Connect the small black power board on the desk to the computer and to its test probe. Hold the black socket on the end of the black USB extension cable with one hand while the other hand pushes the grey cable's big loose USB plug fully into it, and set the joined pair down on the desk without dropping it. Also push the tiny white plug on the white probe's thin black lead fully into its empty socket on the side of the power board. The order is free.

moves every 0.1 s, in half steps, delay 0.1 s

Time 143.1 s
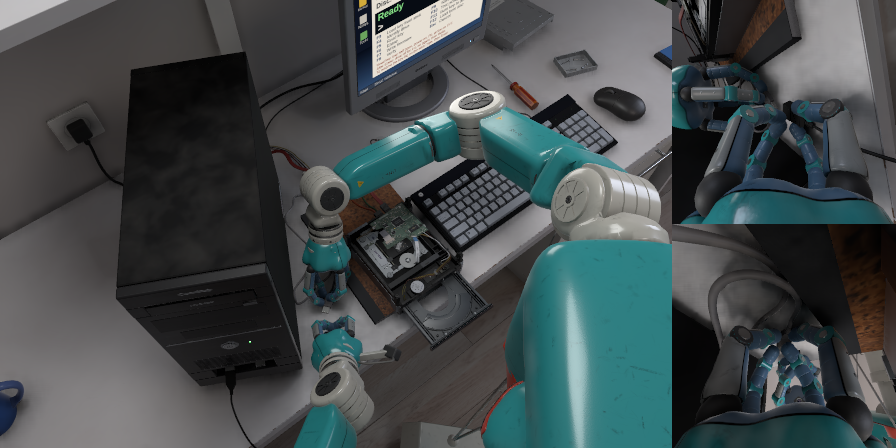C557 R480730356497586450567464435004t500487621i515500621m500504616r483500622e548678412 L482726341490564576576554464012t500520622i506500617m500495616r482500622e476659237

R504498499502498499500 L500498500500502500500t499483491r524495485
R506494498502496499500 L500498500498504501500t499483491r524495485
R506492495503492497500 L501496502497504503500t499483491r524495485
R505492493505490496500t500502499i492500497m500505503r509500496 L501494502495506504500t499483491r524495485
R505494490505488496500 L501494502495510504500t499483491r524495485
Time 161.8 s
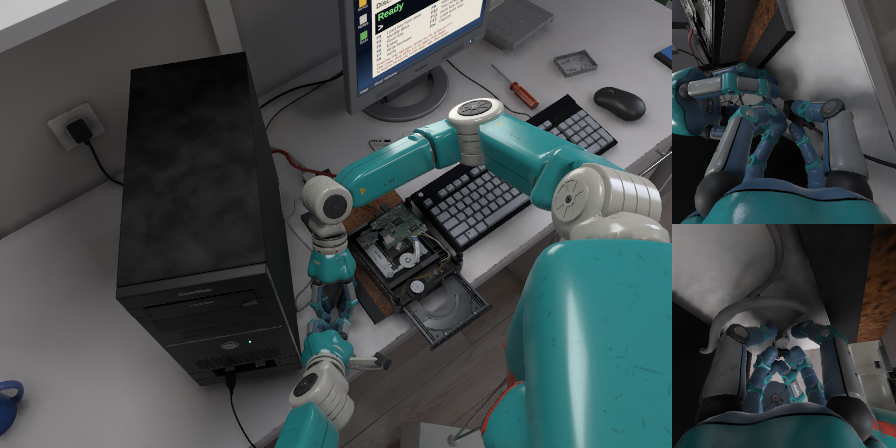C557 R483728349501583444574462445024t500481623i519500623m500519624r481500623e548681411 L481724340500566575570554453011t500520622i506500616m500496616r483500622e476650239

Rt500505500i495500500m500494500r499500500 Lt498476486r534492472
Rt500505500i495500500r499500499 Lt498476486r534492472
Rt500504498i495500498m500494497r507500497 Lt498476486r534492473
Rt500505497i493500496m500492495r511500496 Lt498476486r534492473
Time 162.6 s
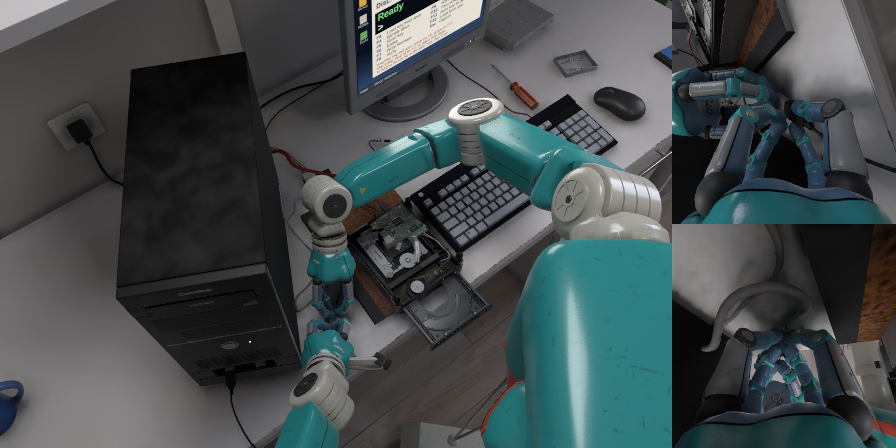C557 R483728349501583444574462445003t500489622i509500621m500506620r490500621e548681411 L481725340500566575570554453011t500520622i506500616m500496616r483500622e476650239

Lt498476486r534492473
Rt500505498i495500498m500496499r505500498 Lt498476486r534492473
R502498496t500506497i494500497m500495498r507500497 Lt498476486r534492473
R500498494i492500496m500494497r508500496 Lt498476486r534492473
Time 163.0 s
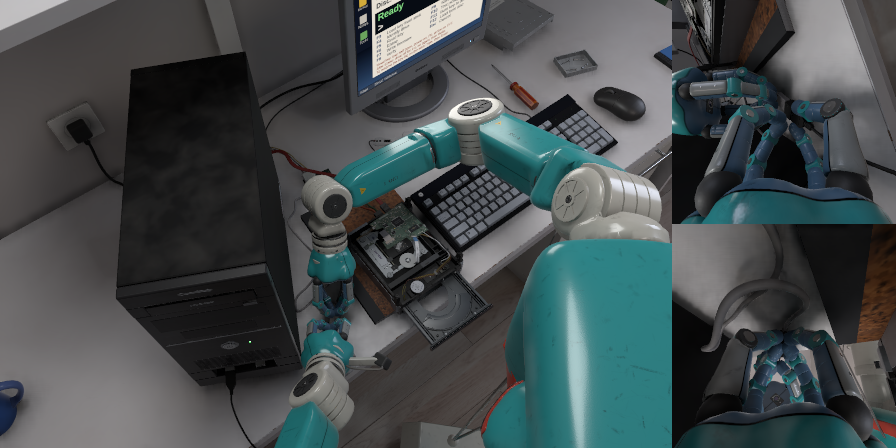C557 R483728349501583444574462445002t500490622i509500621m500505620r491500621e548681411 L481724340500566575570554453011t500520622i506500616m500496616r483500622e476650239

R501498492t500507496i491500495m500493496r509500495 Lt498476486r535492473
R501496492i490500494m500492495r510500494 Lt498476486r535492473
R501496489t500508495i489500493m500491494r511500493 Lt498476486r534492473
R501496486t500509495i488500492m500490494r512500493 Lt498476486r534492473
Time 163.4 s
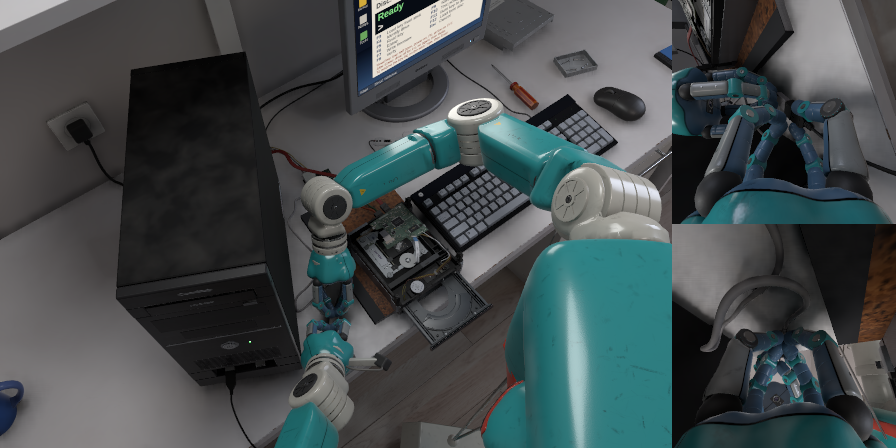C557 R483728349501583444574462445001t500490622i509500621m500504619r492500620e547681410 L481724339500566575570554453011t500520622i506500616m500496616r483500622e475649239

R501496486m500491494r511500494 Lt498476486r534492473
R500496484m500491494r511500493 L502498506t498476486r534492473
R501496483i487500492 Lt498476486r534492473
R501496483 Lt498476486r534492473
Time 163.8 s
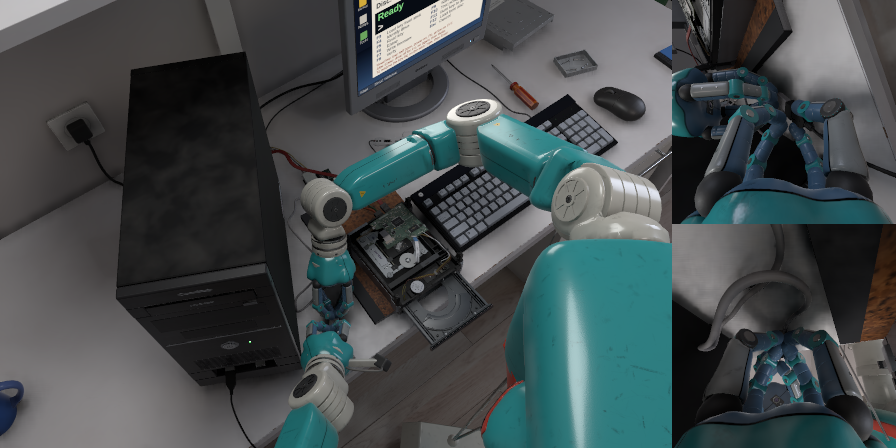C557 R483728348501583445574462445000t500490622i509500621m500504619r492500620e547681410 L481725339500566575570553453011t500520622i506500616m500496616r483500622e475649239

Lt498476486r534492473
Rm500490494r512500493 Lt498476486r534492473
Lt498476486r534492473
Lt498476486r534492473
Lt498476486r534492473
R502496490m500491494r511500493 Lt498476486r534492473
R500496494 Lt498476486r534492473
R502496499 Lt498476486r534492473
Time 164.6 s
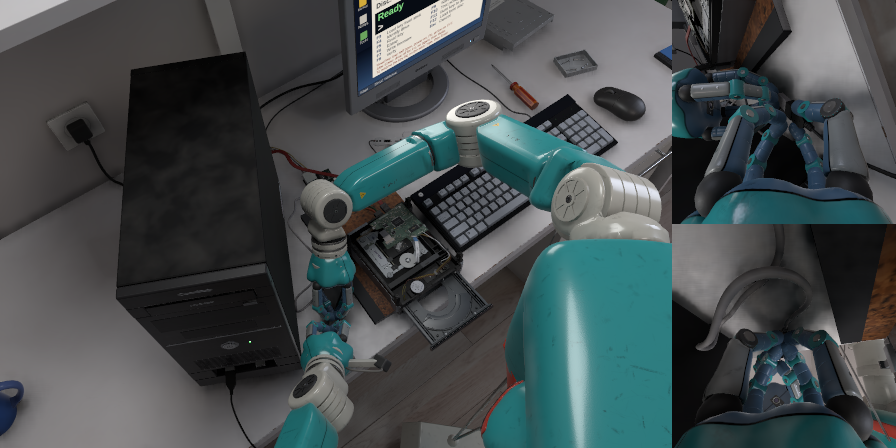C557 R483728347501583445574462444000t500490622i509500621m500504619r493500620e547681410 L481725339500566575570553453011t500520622i506500616m500496616r483500622e475649239

R503496503 Lt498476486r534492473
R504498505 Lt498476486r534492473
R504498505i488500493 Lt498476486r534492473
R502498506 Lt498476486r534492473
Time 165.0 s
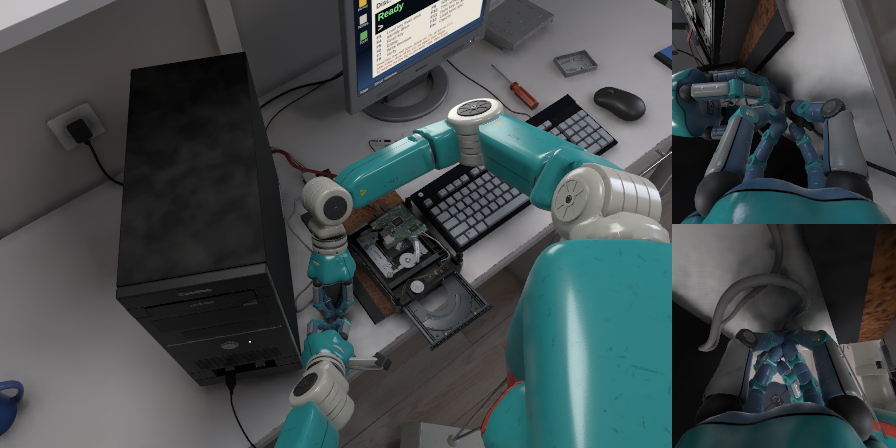C557 R483728348501583444574462445000t500491621i508500621m500504619r492500620e547681411 L481724340500566575570554453011t500520622i506500616m500496616r483500622e476649240

R501498504i489500493m500492495r510500494 Lt498476486r534492473
R501500504t500505497i493500496m500496498r506500497 Lt498476486r534492473
R503498503t500502499i496500498m500499499r503500498 Lt498476486r534492473
Rt500500499i498500499m500501501r501500500 Lt498476486r534492473
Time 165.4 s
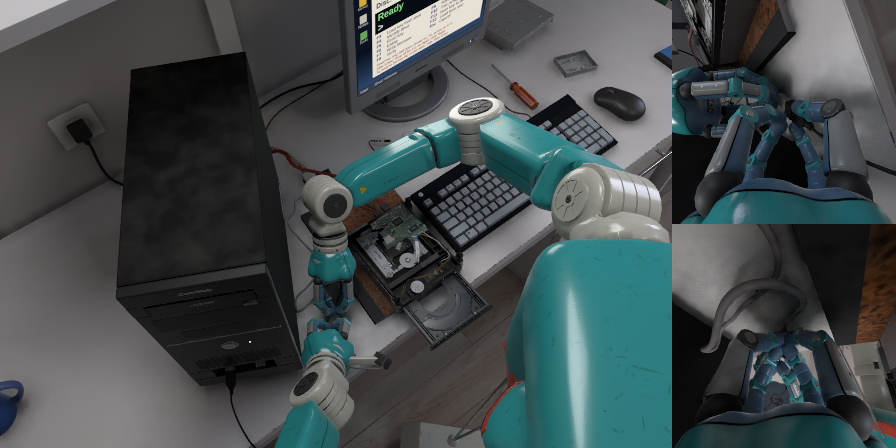C557 R483728349501583444574461445000t500492621i508500621m500504619r492500620e548681411 L481725340500566575570554453011t500520622i506500616m500496616r483500622e476650240

Rt500501500m500499500r502500499 Lt498476486r534492473
Rm500499500 Lt498476486r534492473
Rt500503499i495500497m500496498r506500497 Lt498476486r534492473
Rt500504498i493500496m500494497r507500496 Lt498475486r534492473
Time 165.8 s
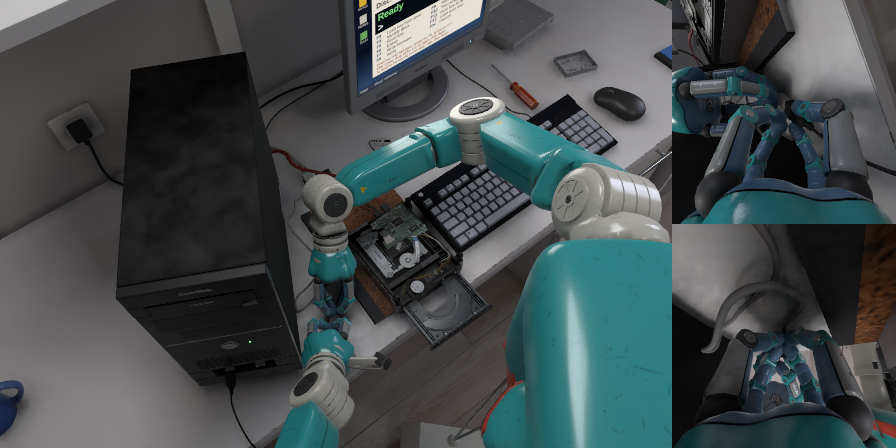C557 R483728350501583444574462445001t500492621i509500621m500506620r491500621e548681411 L481725340500566575570554453011t500520622i506500616m500496616r483500622e476650240

Rt500497502i502500502m500506503r498500502 Lt498475485r534492473
Rt500496502 Lt498475485r533493473
Rt500490503i507500502m500511503r492500502 Lt498475485r533493474
R500496500t500488502i507500501m500509501r492500501 Lt498475485r533493474
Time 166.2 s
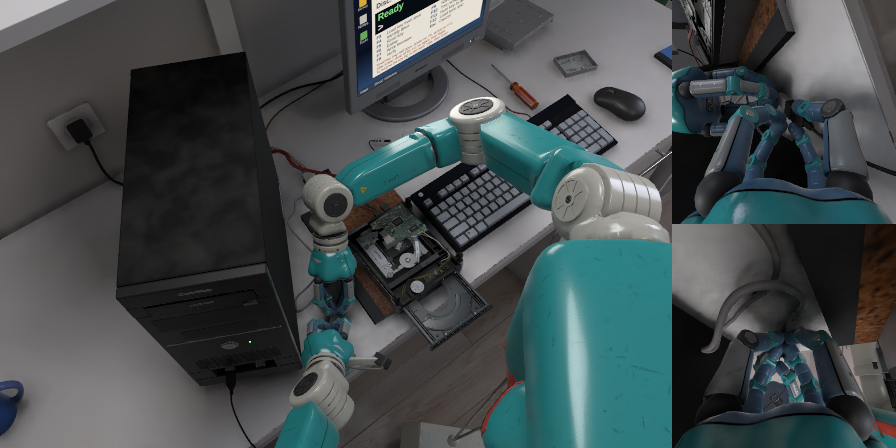C557 R483728350501583444574462445007t500490622i511500623m500509622r490500622e548681411 L481725340500566575570554453011t500521622i506500616m500496616r484500622e476650240

R500492500r491500501 Lt498475485r533493474
R500484500t500498500i504500500m500504500r492500501 Lt498475484r533493473
R500478500t500502499r497500500 Lt498475485r533493474
R500468500r501500500 Lt498475485r533493474
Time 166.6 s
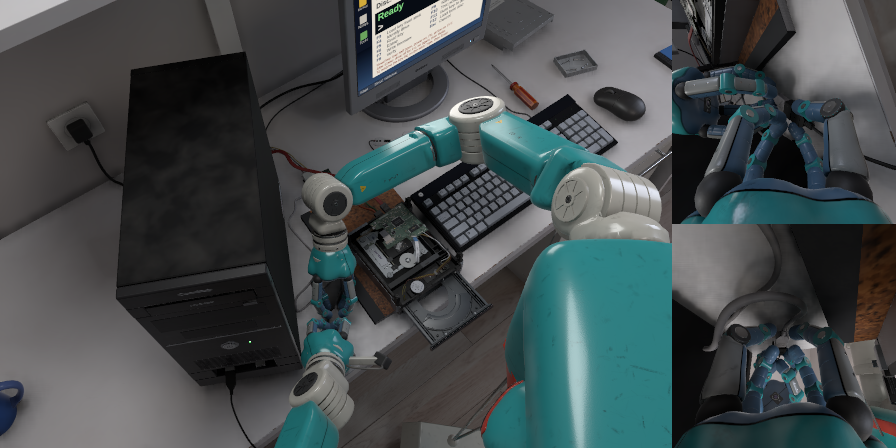C557 R483726350501583444574461445024t500480624i517500623m500517623r481500623e548679411 L481724340500566575570554453012t500521622i506500616m500496616r484500622e476650240

R500458500t500498499i504500500m500504500r498500500 Lt498475485r533493474
R500444500i504500500m500504500 Lt498474485r533493474
R500436500t500496500i504500500m500504500r497500500 Lt498474484r533493473
R500436506t500489500i511500500m500511500r489500500 Lt498474484r533493473
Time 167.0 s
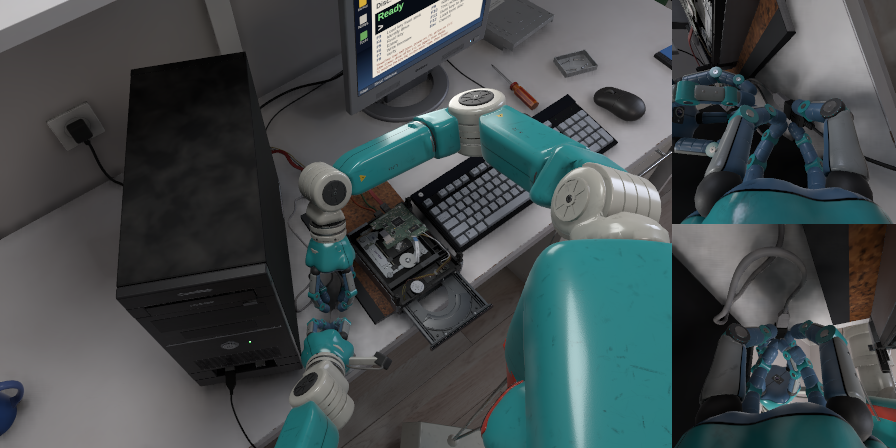C557 R483717350501583444574462445027t500479623i520500623m500520623r479500623e547675413 L481725340500566575570554453011t500521622i506500616m500496616r484500622e476650240

R499438508t500489500i511500500m500511500r489500500 Lt498474484r533493473
R499446511t500492500 Lt498474484r533493473
R499458511 Lt498474484r533493473
R501472510 Lt498474484r533493473
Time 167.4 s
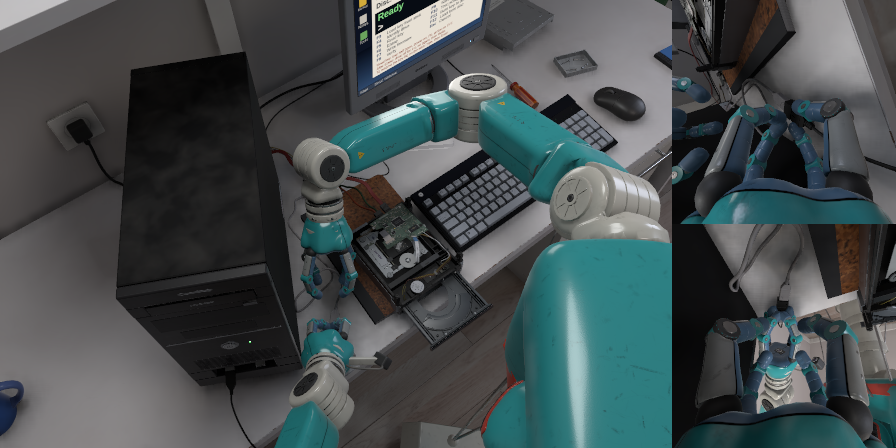C557 R483705352501583444574462445048t500469623i530500623m500530623r469500623e546669415 L481725340500566575570554453011t500521622i506500616m500496616r484500622e476650239

R501482507 Lt498474484r533493473
R501490504 Lt498474484r533493473
Lt498474484r533493473
Lt499474484r533493473
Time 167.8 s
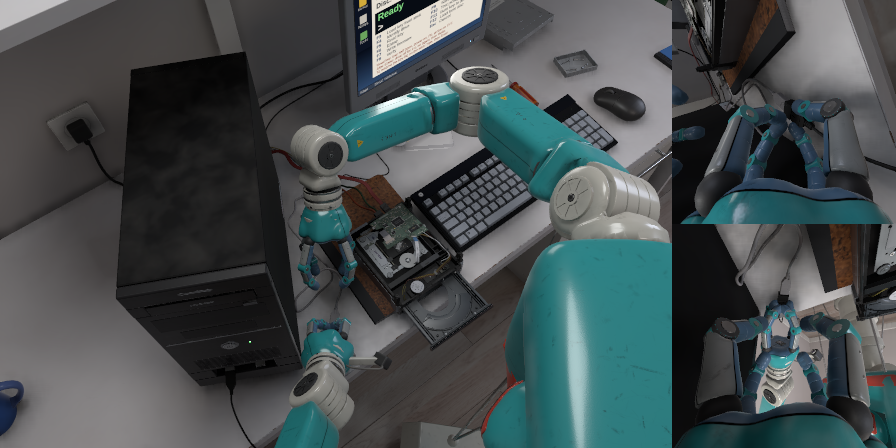C557 R482702354502583444574462445050t500469623i532500623m500532623r468500623e546668416 L481725340500566575570554453012t500521622i506500616m500496616r484500622e476650239

Lt499474484r533493474
Lt499474484r533493474
L503496500500498500500t499474484r533493474
L504496505500496500500t499474484r533493474
L505498506500494500500t499474484r533493474
L506498510500492500500t499474484r533493474
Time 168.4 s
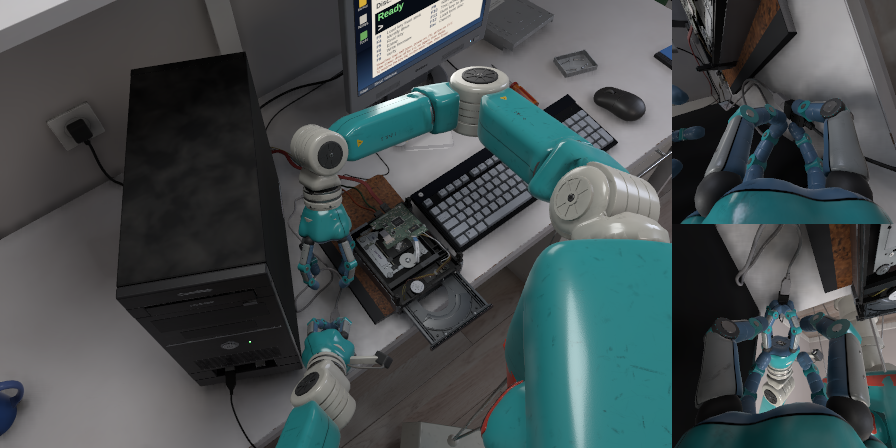C557 R482702354502583444574462445050t500469623i532500623m500532623r468500623e546668416 L481724340499566575571554454011t500521622i506500616m500496616r483500622e476651239

L508498512500492500500t499474484r533493474
L508498512500492500500t499474484r533493474
L508500512502492499500t499474484r533493474
L506502508502494499500t499474484r533493474
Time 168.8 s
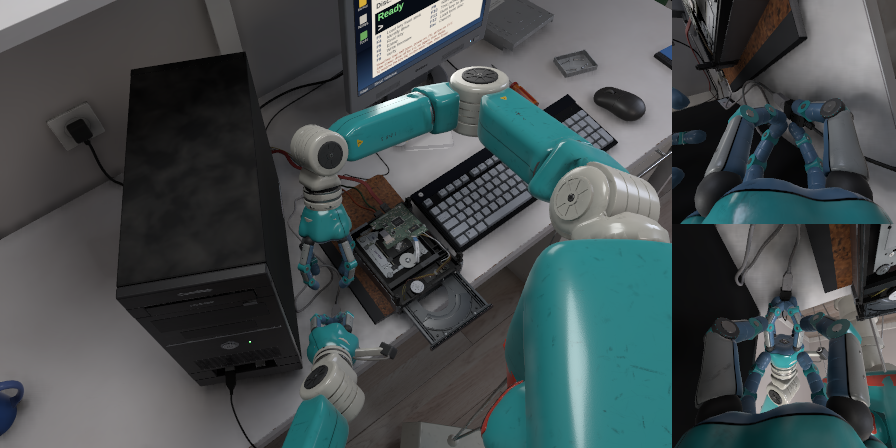C557 R482702354502583444574462445050t500469623i532500623m500532623r468500623e546668416 L482725343495566575573554458011t500521622i506500616m500496616r483500622e477654240

L504502505500496500500t499474484r533493474
L503504503t499474484r533493474
L503504500t499474484r533493474
L502502499t499474484r533493474
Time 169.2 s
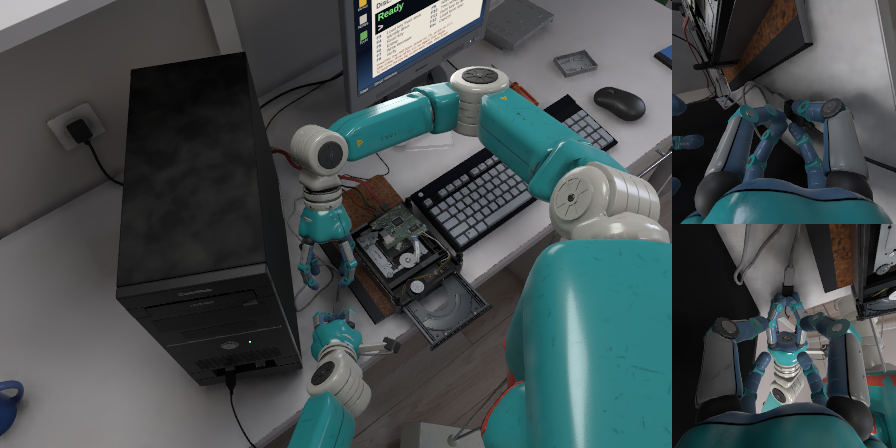C557 R482702354502583444574462445050t500469623i532500623m500532623r468500623e546668416 L483726344493565575575553461011t500521622i506500616m500496616r483500622e478657241

Lt499474484r533493474
Lt499474484r533493474
Lt499474484r533493474
Lt499474484r533493474
Lt499479489i483500487m500516488r527497482
Lt500493497i493500496m500506496r510498495
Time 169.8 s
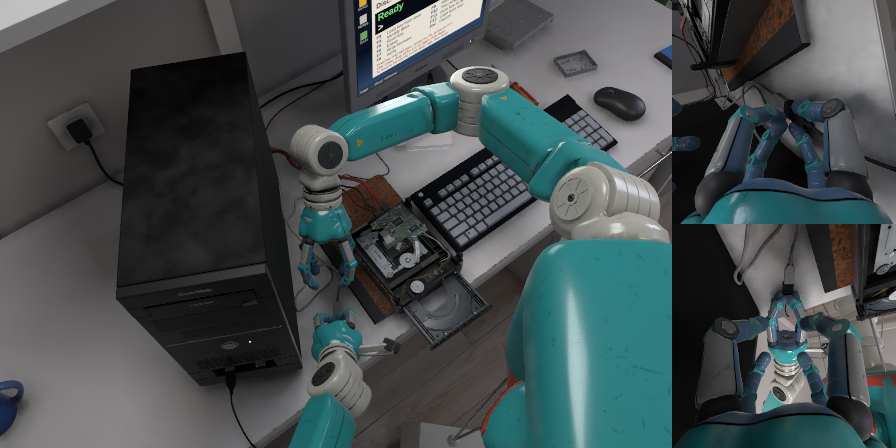C557 R482702354502583444574462445050t500469623i532500623m500532623r468500623e546668416 L483726344493565575575553461011t500521622i506500616m500496616r483500622e478658241

Lt500501500i501500500m500499500r499500500
Lt500502500i502500500m500498500r498500500
Lt500502500i502500500m500497500r497500500
Lt500503500i503500500m500497500r497500500
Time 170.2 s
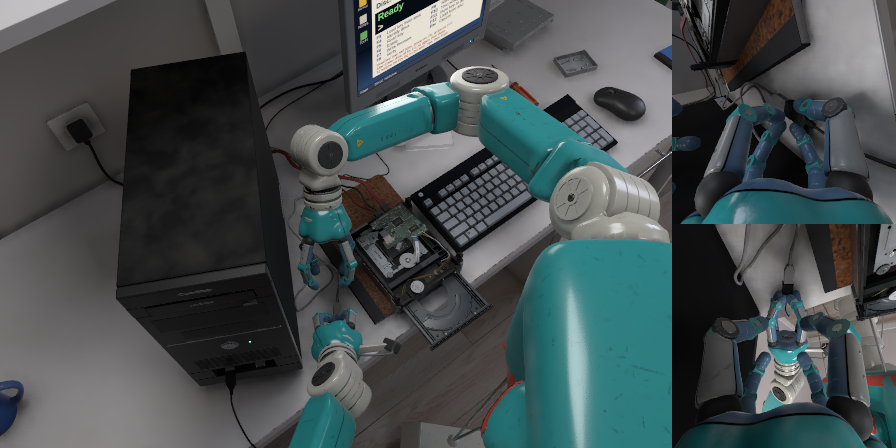C557 R482702354502583444574462445050t500469623i532500623m500532623r468500623e546668416 L483726344493565575575553461017t500524623i509500617m500494617r481500623e478658241

Lt500506500i511500503m500487504r492500500
Lt500506500i514500504m500484505r491500500
Lt500503500i514500504m500484505r494500500
Lt500499500i510500503m500489503
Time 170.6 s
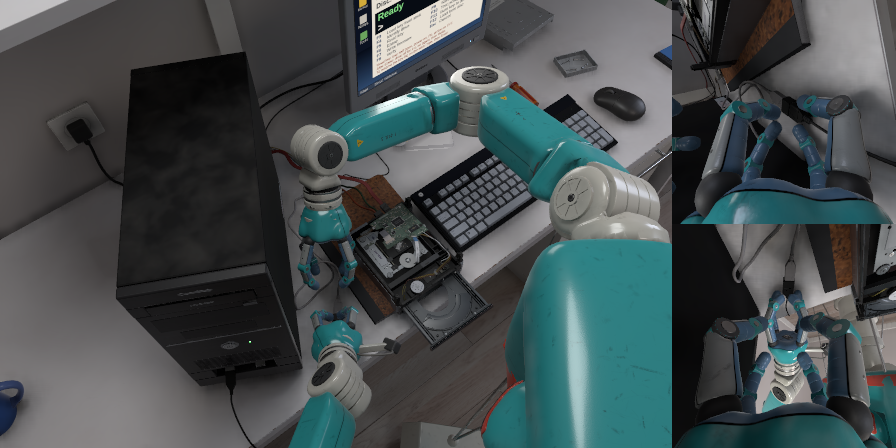C557 R482702354502583444574462445050t500469623i532500623m500532623r468500623e546668416 L483726344493565575575553461031t500529623i517500619m500484619r475500623e478658241

Li506500502
Lt500498501
Li502500501m500498501
hold
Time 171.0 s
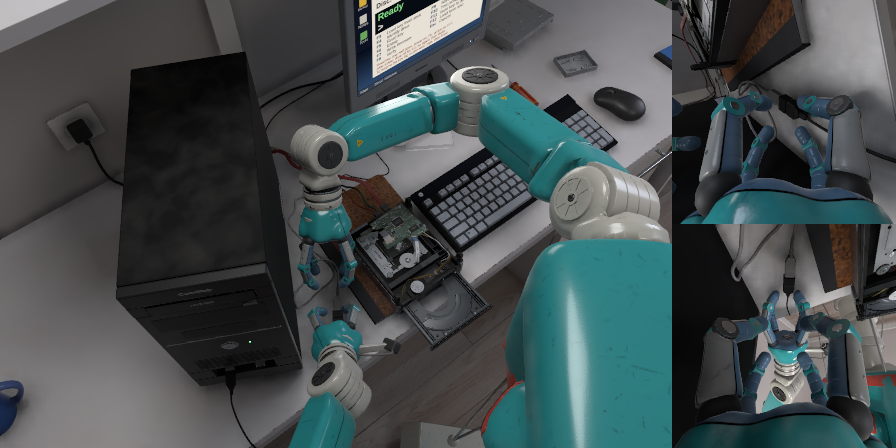C557 R482702354502583444574462445050t500469623i532500623m500532623r468500623e546668416 L483726344493565575575553461041t500528623i527500622m500474622r472500623e478658241

hold
L502496499t500501499i502500500m500498500
L503492500
L503486497
L505478496t500501500
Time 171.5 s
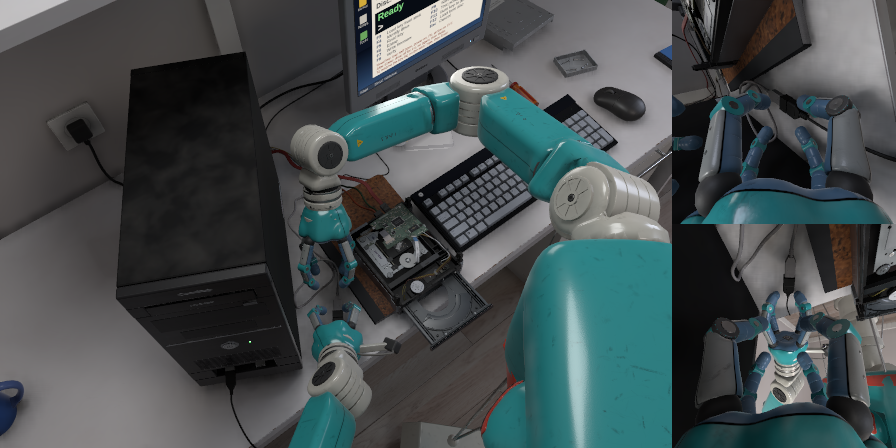C557 R482702354502583444574462445050t500469623i532500623m500532623r468500623e546668416 L483726344493565575575553461043t500528623i529500623m500472623r472500623e478657241

L505468493
L507458489
L510448484
L511442475
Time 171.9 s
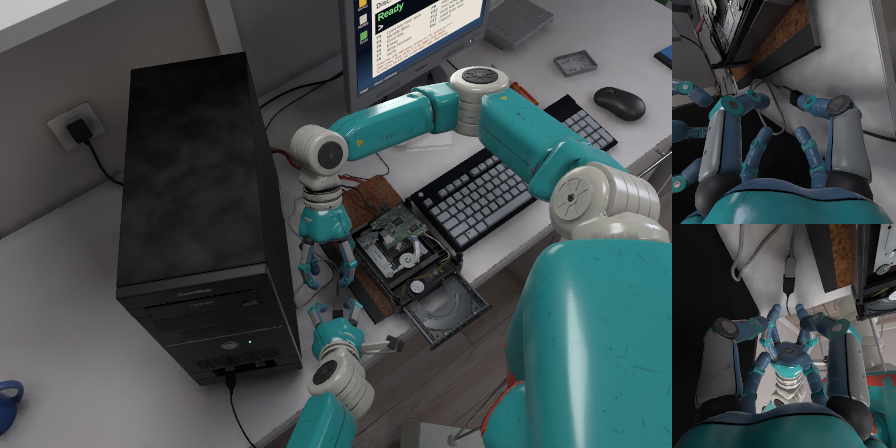C557 R482702354502583444574462445050t500469623i532500623m500532623r468500623e546668416 L484718342493565575575553461044t500529623i529500623m500471623r472500623e476653239

L508440472
L505444472
L503450476e490454479
L502460480
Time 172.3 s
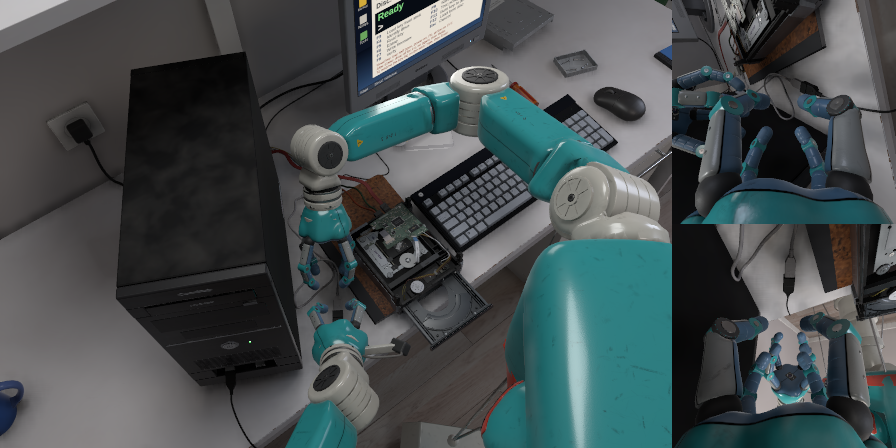C557 R482702354502583444574462445050t500469623i532500623m500532623r468500623e546668416 L486706336493565575575554461044t500529623i529500623m500471623r472500623e472644233

L501474486499500498500
L501482492
hold
hold
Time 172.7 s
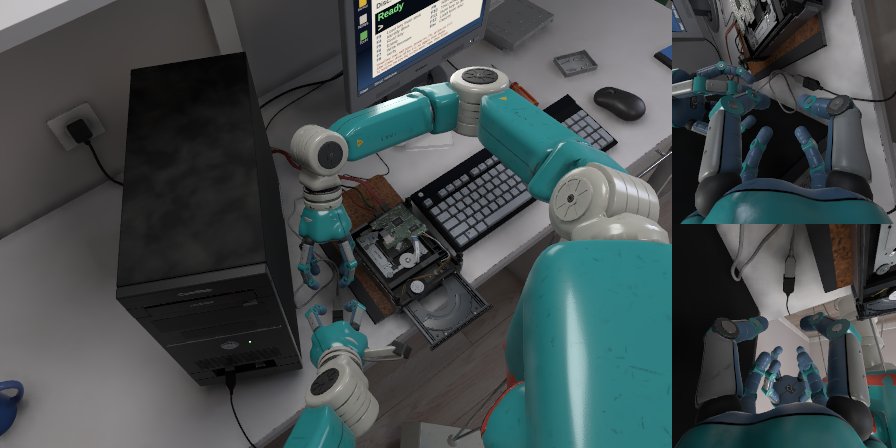C557 R482702354502583444574462445050t500469623i532500623m500532623r468500623e546668416 L486701334493566575575553461044t500529623i529500623m500471623r472500623e471638230

hold
hold
hold
hold
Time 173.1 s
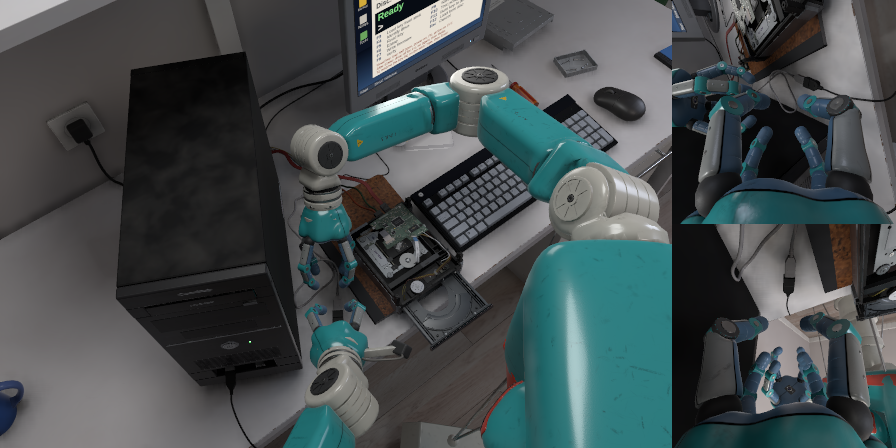C557 R482702354502583444574462445050t500469623i532500623m500532623r468500623e546668416 L486701334493566575575553461044t500529623i529500623m500471623r472500623e471638230

hold
hold
hold
hold
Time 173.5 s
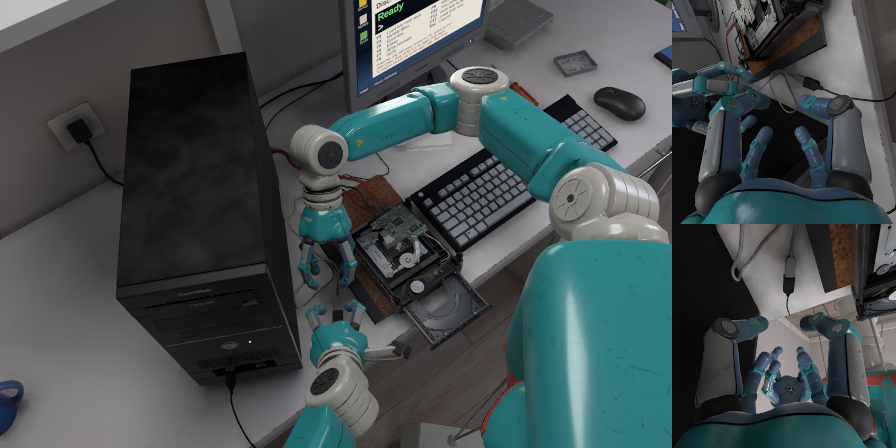C557 R482702354502583444574462445050t500469623i532500623m500532623r468500623e546668416 L486702334493566575575553461044t500529623i529500623m500471623r472500623e471638230

done
